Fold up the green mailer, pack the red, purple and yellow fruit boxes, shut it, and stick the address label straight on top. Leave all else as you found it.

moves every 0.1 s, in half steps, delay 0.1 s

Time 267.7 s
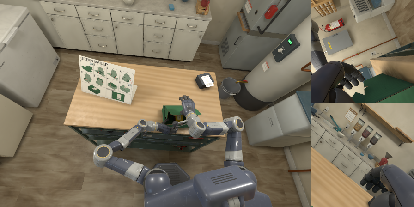C562 R562709355495588546492453588069t515505624i521589625m504589626r488590622l472591608e638703323 L554754339569534564432500573069t513495624i521411625m504411625r488411622l473408608e453705275

Lt506500501
L502508504498500499500t509500502
Lt511500502
Rt499499500 Lt513500502
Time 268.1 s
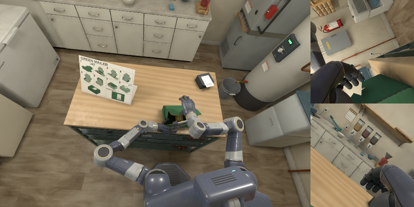C562 R562709355495588547492453588069t515505624i521589625m504589626r488590622l472591608e638703323 L554755339568534565432499573070t507496623i521411625m504411625r488411622l473408608e453705275

Lt515499501
R501502498 Lt516499501
R507512490500498500500 Lt518499501
R509522479 Lt518499500
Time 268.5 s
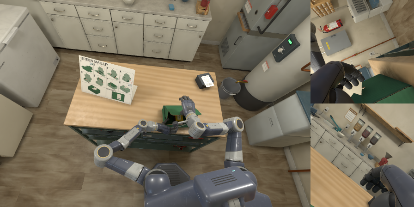C562 R562709354495588547492453588069t515505624i521589625m504589626r488590622l472591608e638704323 L554755339568534565431498573070t508496624i521411625m504411625r488411622l473408608e453705275

R509530472500498500500t500498500 Lt519499500
R506538470 Lt519499500
R503546478t500497500e504518501 Lt520499500
R502550487
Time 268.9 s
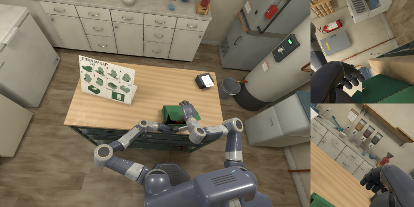C562 R563716349494588547491453588066t515508624i521589625m504589626r488590622l472591608e640708323 L554755339568534565432498573069t512495624i521411625m504411625r488411622l473408608e453705276

R500558500t500493500 Lt519499500
R500558514498500499500t500491500
R501552524496500499500 Lt519499500
R500546532494500498500t500492500
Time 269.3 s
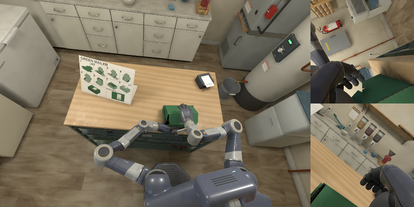C562 R563726349494589545490454588069t515505625i521589625m504589626r488590622l472591608e641713323 L554754339568534565432497573070t513496624i521411625m504411625r488411622l473408608e453704276

R499536538492500497500e514510497 Lt520499500
R499526538493500500500
R501514524496500499500 L499512502
Rt500504500
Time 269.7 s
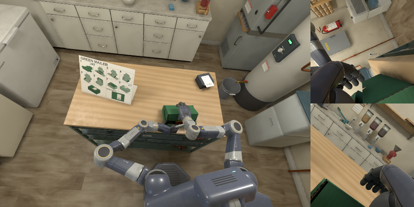C562 R562733356495592540490460591077t515497624i521589625m504589626r488590622l472591608e643716322 L554754339568534565432497573070t513496624i521411625m504411625r488411622l473408608e453704276

R501502506t500506500 Lt520498500
Rt500507500
Rt500502501i500496500m500496500r500496500l500493501
R502502501i500488500m500488500r500488500l500485501
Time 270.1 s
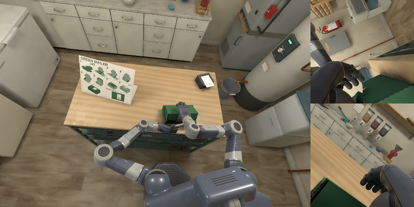C562 R562733356495592539490460591075t515499624i521589625m504589626r488589622l472591608e643716322 L554754339568534565432497573071t514497624i521411625m504411625r488411622l473408608e453704276

R501504498m500488500l500486501 Lt520496500
R501504498t500501500i500489500m500487499r500488500l500489500
R501504498t500504501i501500500m500500499r500495500l500499500
R502504497t500509501i500500499m500502499 Lt521496499
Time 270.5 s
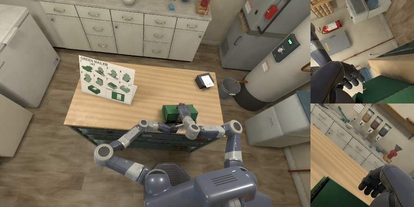C562 R563734355495592540490460591062t515498624i521576626m504574625r488575622l472574609e643716322 L554754339568534565432497573071t514497624i521411625m504411625r488411622l473408608e453704276

R501504496t500511501i500498500m500501500r500499500l500502500
R501504496i500497500m500498500r500497500l501498500 Lt521496499
R499504497
R501504498t501506500i500498500m500498500l500497500 Lt520496500
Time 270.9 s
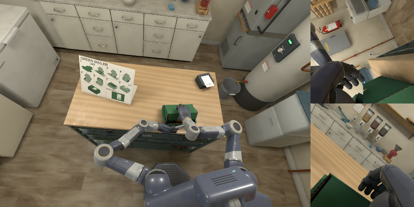C562 R563734354495592540490460591055t515505625i521575625m504575625r488573622l472575609e643717322 L554754339568534565432497573070t514496624i521411625m504411625r488411622l473408608e453704276

R502504497m500498500r500498500l500498500
R501504496t501505500i500497500m500497500r500497500l500497500
R501504496t500506500i500496500m500496500r500496500l500496500 Lt521495500
R501504496t500506500i500496500m500496500r500496500l500496500
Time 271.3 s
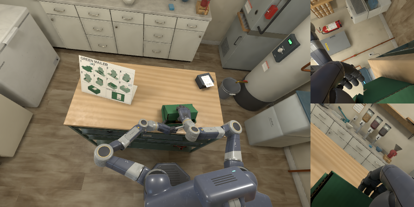C562 R563735353496592540490460591048t515509625i521572625m504573625r488570622l473572609e643717322 L554754339568534565432497573070t514496624i521411625m504411625r488411622l473408608e453704276

R501504496t500507499i500495499m500495499r500498499l500496500 L499512497
Ri500494499m500495499r500497499l500496500 L496502492
L492494487
Rr500498500 L489488481
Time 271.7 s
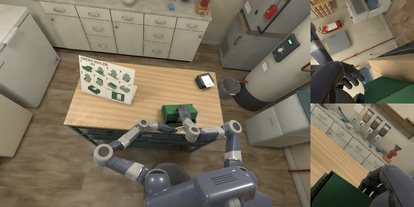C562 R563735353495592540490460591046t515510624i521571625m504571625r487569622l472567610e643718322 L554753339568535565432497573068t518494625i521411625m504411625r488411622l473408608e453703275

Rt501507500 L486486474t515498499
L486488467t511499499
L485492461498496496500t506501499
L468492469499492497500t504502499
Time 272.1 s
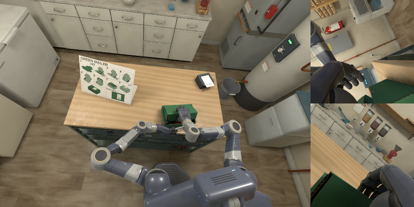C562 R563735352495591540489460591045t515510624i521569625m504569625r488568622l472566610e643718322 L552750334569534564432499573066t526492625i521411625m504411625r488411622l473408608e452702271

L448492480498486499500t502502500
L431490492493484503500t504504500
R503504499502500501500 L426486499490486508500t494503500e500450454
R503510492509500501500 L422482505487488513500t489502500e506442463
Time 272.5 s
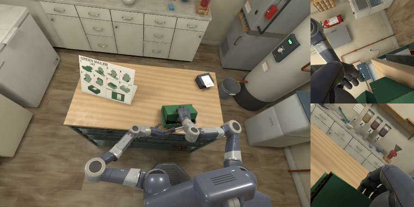C562 R562735352496591540489460591044t515510624i521569625m504569625r487568622l472566610e643718322 L539748331562537569426500567069t528495625i521411625m504411625r488411622l473408608e448699258

R503518488516500501500 L425480508484490513500t489501500e503462466
R503524485523502501500 L453486505490492508500t493500500e499488476
R504528483526502501500 Le501500496
R504532483528500502500 L502500501
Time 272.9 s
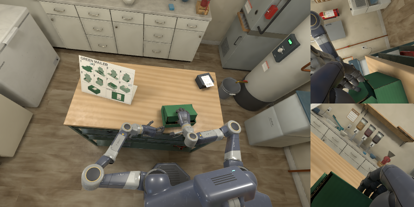C562 R563739350495585553490447584044t515510624i521569625m504569625r487568622l472566610e643719322 L526745332555547569422500562070t516496625i521411625m504411625r488411622l473408608e449690250

R504532483527500503500
R503528488522500503500
R501522491516500501500e494504501
R502512494510500499500 L502500497
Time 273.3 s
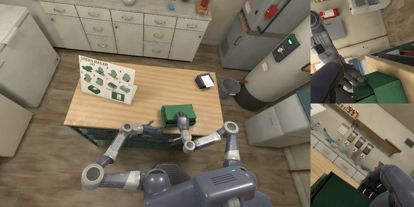C562 R563744348493574567491433573044t515511625i521569625m504569625r487568622l472566610e642723321 L526746332555547569422500562070t515496625i521411625m504411625r488411622l473408608e449690251

hold
hold
hold
R501498496484496499500t500503500i500499500m500499500
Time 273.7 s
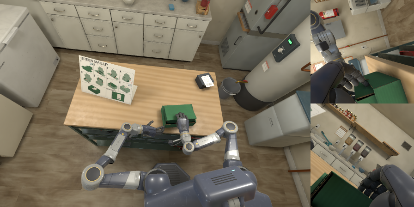C562 R563745348494572569491431571044t515511625i521569625m504569625r487568622l472566610e642723321 L526746332555547569422500562070t515496625i521411625m504411625r488411622l473408608e449690250

R498496492469494499500t500499500i500499500m500499500
R498494489467492499500t500498500i500501500m500501500r500502500l500502500
R499492487468494498500t500497500i500502500m500502500r500503500l500503500e510494499
R502492487469496496500t500496500i500504500m500504500r500505500l500505500e500490500
